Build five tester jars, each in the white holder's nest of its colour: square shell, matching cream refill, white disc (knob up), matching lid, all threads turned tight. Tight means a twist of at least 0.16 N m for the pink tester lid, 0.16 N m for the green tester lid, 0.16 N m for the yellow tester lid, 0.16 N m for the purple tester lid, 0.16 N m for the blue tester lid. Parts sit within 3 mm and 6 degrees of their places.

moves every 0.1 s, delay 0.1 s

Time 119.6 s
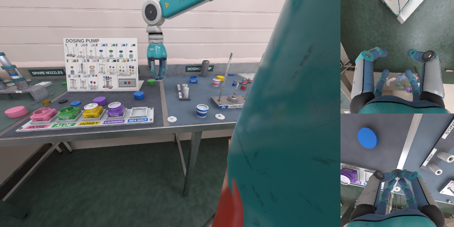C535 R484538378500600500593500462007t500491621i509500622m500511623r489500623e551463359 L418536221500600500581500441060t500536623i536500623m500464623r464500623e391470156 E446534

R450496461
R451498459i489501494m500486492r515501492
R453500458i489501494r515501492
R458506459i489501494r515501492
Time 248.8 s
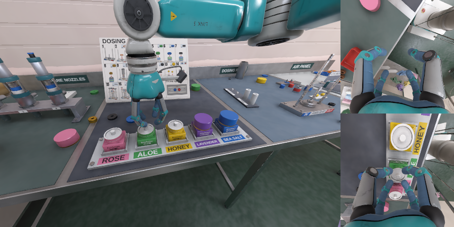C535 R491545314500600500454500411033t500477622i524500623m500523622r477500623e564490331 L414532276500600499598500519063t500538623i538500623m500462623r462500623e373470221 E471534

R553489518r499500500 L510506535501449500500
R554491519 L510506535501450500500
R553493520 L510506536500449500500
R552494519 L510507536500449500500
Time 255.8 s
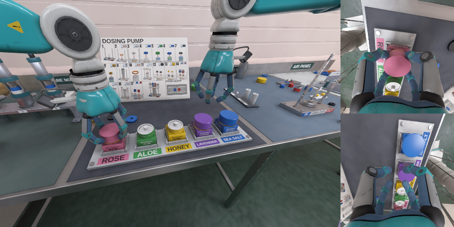C535 R532539330500600500454500411036t500475623i525500623m500525623r476500623e604478324 L461554306500600500421500561049t500531623i531500623m500469623r469500623e411487257 E471534

L501499500500557500500
L500499499500557500500
L500499499500557500500
L501499500500556500500
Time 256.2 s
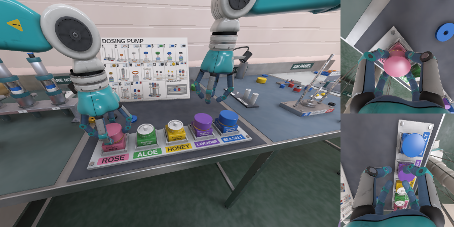C535 R532539330500600500454500411036t500475623i525500623m500525623r476500623e603478324 L461554306500600500493500600049t500531623i531500623m500469623r469500623e411485258 E471534

L501499500500556500500
L501499500500557500500
L500499500500557500500
L500499499500557500500
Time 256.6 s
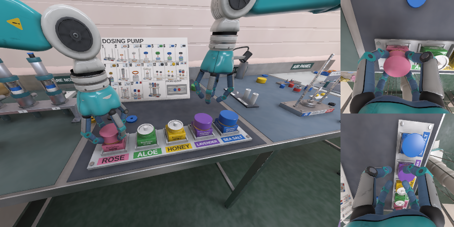C535 R532539330500600500454500411036t500475623i525500623m500525623r476500623e603478324 L461554306500600500569500573049t500531623i531500623m500469623r469500623e411483258 E471534

L500499499500557500500
L500499500500557500500
L501499500500557500500
L501499500500557500500
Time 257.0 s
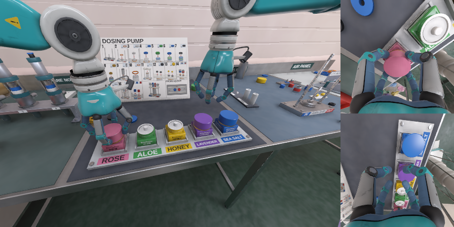C535 R532539330500600500454500411036t500475623i525500623m500525623r476500623e604478324 L461554306500600500600500497049t500531623i531500623m500469623r469500623e411481259 E471534

L500499500500557501500
L500499500500557501500
L500499500500557500500
L500499500500557500500
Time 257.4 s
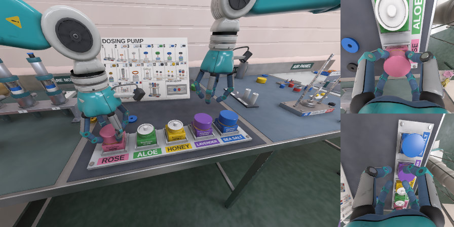C535 R532539330500600500454500411036t500475623i525500623m500525623r476500623e603479324 L461555306500600500565500424049t500531623i531500623m500469623r469500623e412480259 E471534

L500499500500557500500
L500499500500557501500
L500499500500557501500
L501499500500557500500
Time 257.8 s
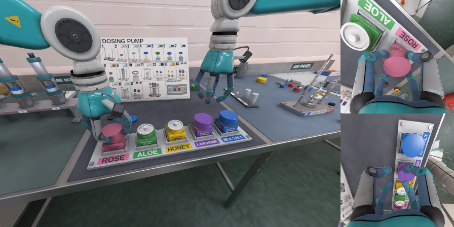C535 R532539330500600500454500411036t500475623i525500623m500525623r476500623e603478324 L461555306500600500486500401049t500531623i531500623m500469623r469500623e412479259 E471534

L500499500500553500500
L500499500500533500500
L500498500500512500500
hold
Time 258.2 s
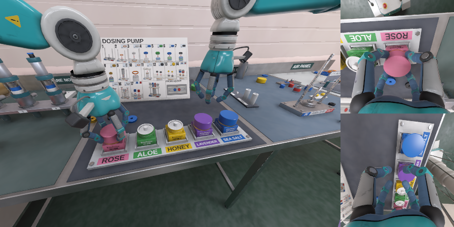C535 R532539330500600500454500411036t500475623i525500623m500525623r476500623e603478324 L461555306500600500440500420049t500531623i531500623m500469623r469500623e412479259 E471534

hold
L501499499t500493498i490500497m501510497r510500497
L501499499500499500500t500498499i497500499m500504499r503500499
L501499499500498500500t500501500i501500500m500499500r499500500
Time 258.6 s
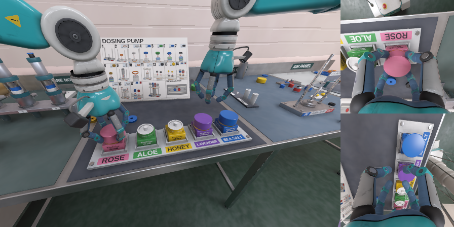C535 R532539330500600500454500411036t500475623i525500623m500525623r476500623e603478324 L461555306500600500440500420050t500531623i531500623m500468623r469500623e412479259 E471534

L500499500500495500500t500502500i502500500m500498500r498500500
L500499499501484500500t500503500i503500500m500497500r497500500
L501499499501471500500t500504500i504500500m500496500r496500500
L500498499500457500500i503500500r497500500
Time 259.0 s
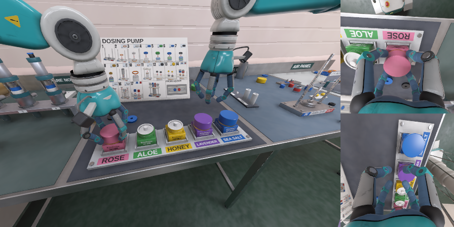C535 R532539330500600500454500411036t500475623i525500623m500525623r476500623e603478324 L461555306500600500461500408056t500535623i535500623m500465623r465500623e412479259 E471534

L500498499500447500500r498500500
L500499499500442500500t500501500
L501499499500442500500m500499500r499500500
L501499499500441500500
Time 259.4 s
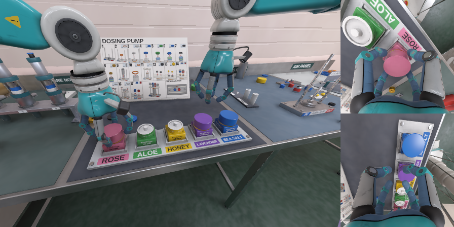C535 R532539330500600500454500411036t500475623i525500623m500525623r476500623e604478324 L461555306500600500541500409060t500537623i536500623m500463623r464500623e412480259 E471534

L500499499500442500500
L500499500501441500500
L500498500501441500500
L501498499500442500500
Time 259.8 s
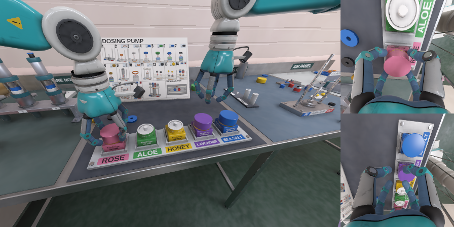C535 R532539330500600500454500411036t500475623i525500623m500525623r476500623e604478324 L461555306500600500596500471061t500537623i536500623m500463623r463500623e412481259 E471534

L500499499500441499500
L500499499501441500500
L500499499501446500500
L501498499500466500500i501500500
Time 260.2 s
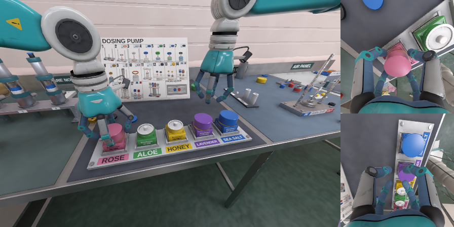C535 R532539330500600500454500411036t500475623i525500623m500525623r476500623e604478324 L461555306500600500585500553061t500537623i536500623m500463623r463500623e411482259 E471534

hold
L500498499500498500500
L500499500
Lt500496500i496500500m500504500r504500500
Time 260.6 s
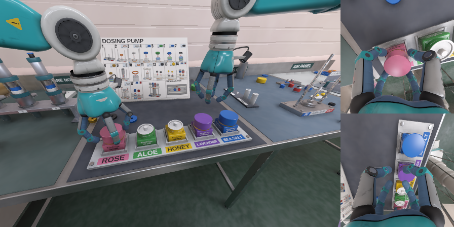C535 R532539330500600500454500411036t500475623i525500623m500525623r476500623e603478324 L461555306500600500578500562061t500537623i537500623m500463623r463500623e411482258 E471534

L501499499500501500500t500495500m500505500
L501498499500504500500t500495500i496500500m500505500r504500500
L500498499500516500500t500495500i496500500m500505500r504500500
L500499499500530500500t500498500i496500500m500505500r504500500
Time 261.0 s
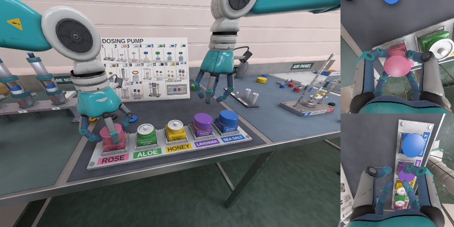C535 R532539330500600500454500411036t500475623i525500623m500525623r476500623e603478324 L461555306500600500584500554051t500532623i533500623m500467623r467500623e411482259 E471534

L500499500500544500500t500501500i496500500m500500499r499500500
L500499500500552500500t500497499i498500499m500504499r503500499
L500499500500556500500t500493498i493500498m500509498r509500498
L500499499500557500500t500489497i489500497m500514496r514500496
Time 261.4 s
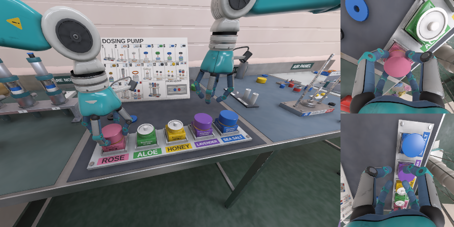C535 R532539330500600500454500411036t500475623i525500623m500525623r476500623e603478324 L461555306500600500600500495051t500532623i531500623m500468623r467500623e412481259 E471534

L500500499500557500500t500490497
L500500500500557500500
L500499500500557501500
L500499500500557501500
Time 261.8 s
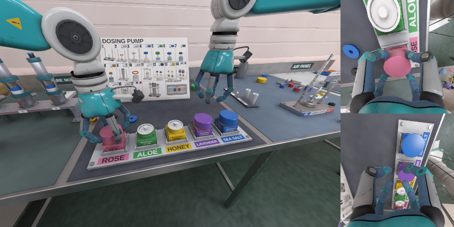C535 R532539330500600500454500411036t500475623i525500623m500525623r476500623e603479324 L461555306500600500563499422049t500531623i530500622m500469623r468500623e412480259 E471534

L500500500500557500500
L500499500500556500500
L500499500500550500500
L500500500500541500500
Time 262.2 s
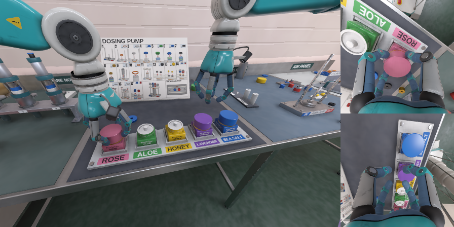C535 R532539330500600500454500411036t500475623i525500623m500525623r476500623e603479324 L461555306500600500479500402049t500531623i531500623m500469623r468500623e412479259 E471534

L500499500500525500500
Lm499511497
L501499500
hold
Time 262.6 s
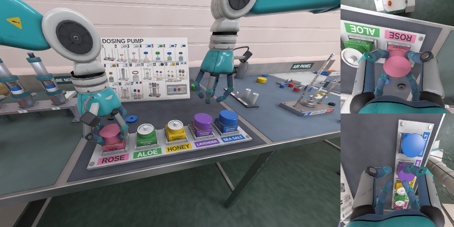C535 R532539330500600500454500411036t500475623i525500623m500525623r476500623e603478324 L461555306500600499460500408049t500531623i531500623m500469623r469500623e412479259 E471534

R500497500 Lt500493498i492501498m499508498r509501498
R500491500 L501499500501501500500t500498499i497500499m500503499r503500499
R501485500 L501499500501500500500t500501500i501500500m500499500r499500500
R501489499 L500499500500500500500t500502500i502500500m500498500r498500500
R501495499 L500498499t500503500i503500500m500496500r497500500
